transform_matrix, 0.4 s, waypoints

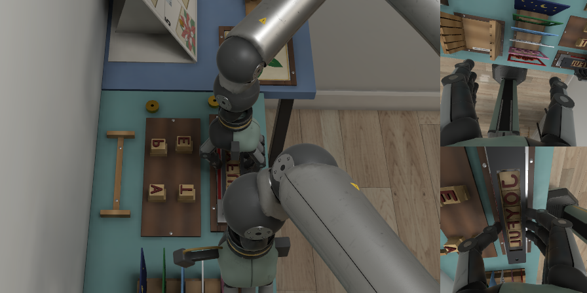R 450 -358 44, -4 0 -100, -100 8 4, 38, tips 0 -28 145, 23 27 147, 0 27 147, -23 27 146. L 484 -28 251, 0 0 -100, 0 -100 0, 126, tips 0 76 145, 23 -74 147, 0 -74 147, -23 -74 147. Base. Camera 597 361 1214, -9 -54 -84, -99 9 5
right matrix: -0.081 -0.996 -0.038 0.450 -0.997 0.081 -0.002 -0.358 0.005 0.038 -0.999 0.044; gripper: 0.038; thumb: 0.000 -0.028 0.145; index: 0.023 0.027 0.147; middle: 0.000 0.027 0.147; ring: -0.023 0.027 0.146
left matrix: 1.000 0.000 -0.002 0.484 0.000 -1.000 0.002 -0.028 -0.002 -0.002 -1.000 0.251; gripper: 0.126; thumb: 0.000 0.076 0.145; index: 0.023 -0.074 0.147; middle: 0.000 -0.074 0.147; ring: -0.023 -0.074 0.147
base: 0.000 0.000 0.000

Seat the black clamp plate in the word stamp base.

right matrix: -0.081 -0.996 -0.038 0.450 -0.997 0.081 -0.002 -0.358 0.005 0.038 -0.999 0.041; gripper: 0.023; thumb: 0.000 -0.013 0.141; index: 0.023 0.019 0.145; middle: 0.000 0.018 0.145; ring: -0.023 0.019 0.144
left matrix: 1.000 0.000 -0.004 0.485 0.000 -1.000 0.002 -0.028 -0.004 -0.002 -1.000 0.251
